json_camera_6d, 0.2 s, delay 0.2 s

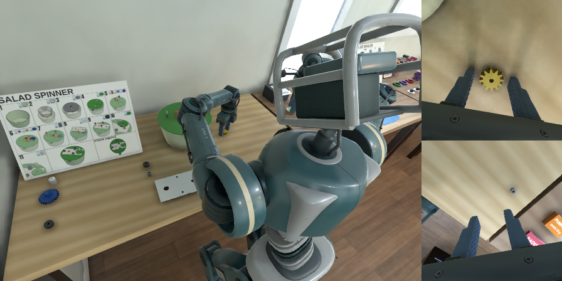R 352 -145 928, -8 73 67, 13 -66 74, 37. L 67 -49 1068, -9 73 67, 57 -51 64, 50. Base. Camera 695, 9 -73 -68
{"right": {"position": [0.352, -0.145, 0.928], "rotation": [-0.988, -0.150, 0.040, 0.131, -0.663, 0.737], "gripper": 0.037}, "left": {"position": [0.067, -0.049, 1.068], "rotation": [-0.816, -0.445, 0.369, 0.570, -0.514, 0.640], "gripper": 0.050}, "base": [0.000, 0.000, 0.000]}

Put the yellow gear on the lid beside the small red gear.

{"right": {"position": [0.352, -0.145, 0.928], "rotation": [-0.988, -0.150, 0.041, 0.131, -0.663, 0.737], "gripper": 0.037}, "left": {"position": [0.067, -0.050, 1.068], "rotation": [-0.815, -0.451, 0.364, 0.570, -0.512, 0.642], "gripper": 0.009}, "base": [0.000, 0.000, 0.000]}
